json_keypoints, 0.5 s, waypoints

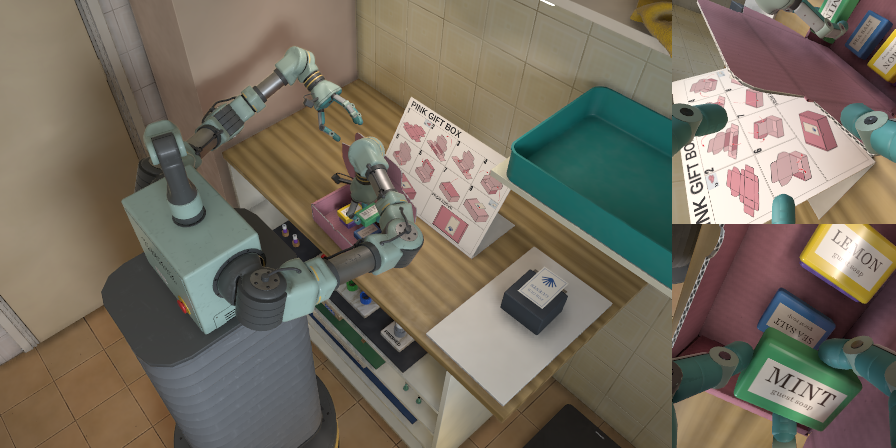R 517 18 911, 0 0 -100, 100 -3 0, 51, tips 0 -31 146, 30 17 146, -31 18 146. L 620 210 1062, 10 -84 -54, -83 23 -51, 85, tips 0 50 146, 43 -25 146, -44 -26 147. Base. Camera -220 -846 2191, 38 53 -76, 78 -63 -5
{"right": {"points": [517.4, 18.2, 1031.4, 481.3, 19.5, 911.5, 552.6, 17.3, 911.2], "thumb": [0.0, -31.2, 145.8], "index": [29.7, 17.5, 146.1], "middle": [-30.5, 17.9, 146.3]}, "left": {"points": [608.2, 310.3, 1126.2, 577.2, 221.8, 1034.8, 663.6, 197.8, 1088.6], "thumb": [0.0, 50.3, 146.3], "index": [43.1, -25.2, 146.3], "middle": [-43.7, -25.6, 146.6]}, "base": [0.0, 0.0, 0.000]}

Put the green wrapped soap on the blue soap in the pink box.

{"right": {"points": [518.5, 29.6, 967.4, 489.6, 31.6, 847.5, 546.4, 27.9, 847.3], "thumb": [0.0, -22.0, 143.2], "index": [14.3, 11.1, 141.6], "middle": [-14.8, 11.5, 141.3]}, "left": {"points": [608.2, 309.7, 1126.4, 577.0, 221.4, 1034.8, 663.9, 197.2, 1088.9], "index": [43.4, -25.5, 146.3], "middle": [-44.0, -25.7, 146.7]}, "base": [0.0, 0.1, 0.000]}
